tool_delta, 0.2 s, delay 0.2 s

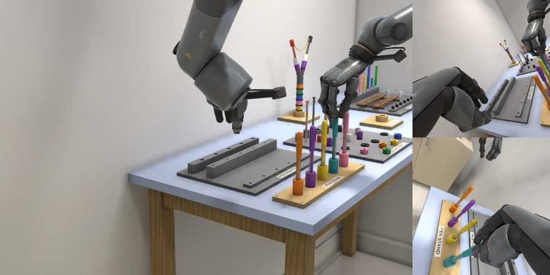R 315 331 1350, -7 100 6, -92 -4 -38, 3, tips 18 36 123, 24 55 124, 6 56 125, -14 43 56. L 55 284 1093, 10 86 50, 8 50 -86, 14, tips 17 -32 124, 25 -62 124, 6 -62 125, -14 -63 121. Camera 491, 0 28 96, 100 1 0

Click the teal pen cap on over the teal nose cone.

R501499507500500500505t500497500i500503500m500503500r500500500 L500500500500500500499t500500499i500500501m500500500r500500500
